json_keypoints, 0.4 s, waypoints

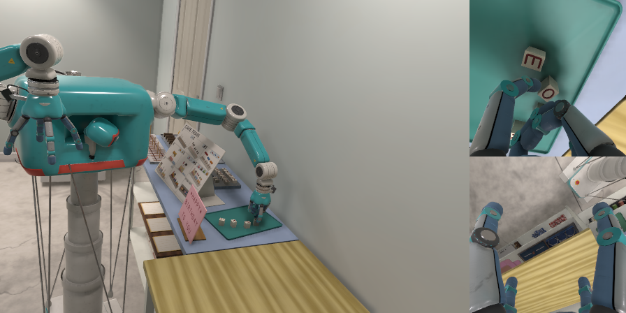R 442 -197 442, 0 0 -100, 0 100 0, 126, tips 0 -73 123, 72 0 123, 0 72 123, -72 0 123. L 352 598 40, 0 0 -100, 50 87 0, 0, tips 0 -24 79, 20 0 123, 0 5 96, -20 0 123. Base. Camera 1288 -327 759, -73 59 -34, 58 80 15
{"right": {"points": [442.1, -197.0, 561.6, 442.0, -270.1, 441.5, 441.9, -124.0, 441.6], "thumb": [0.0, -72.6, 123.2], "index": [72.4, 0.0, 123.3], "middle": [0.0, 72.4, 123.3], "ring": [-72.4, 0.0, 123.3]}, "left": {"points": [352.1, 598.2, 159.7, 357.1, 606.7, 39.7, 347.1, 589.4, 39.7], "thumb": [0.0, -23.9, 79.5], "index": [20.3, 0.0, 123.4], "middle": [0.0, 5.3, 96.5], "ring": [-19.9, 0.0, 123.0]}, "base": [0.0, 0.0, 0.000]}

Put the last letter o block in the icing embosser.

{"right": {"points": [442.5, -197.0, 561.5, 442.3, -270.1, 441.5, 442.2, -124.0, 441.5]}, "left": {"points": [352.7, 598.2, 149.4, 357.8, 606.9, 29.4, 347.8, 589.5, 29.4], "thumb": [0.0, -23.5, 84.3], "index": [15.8, 0.0, 122.9], "middle": [0.0, 12.0, 85.3], "ring": [-15.8, 0.0, 123.0]}}
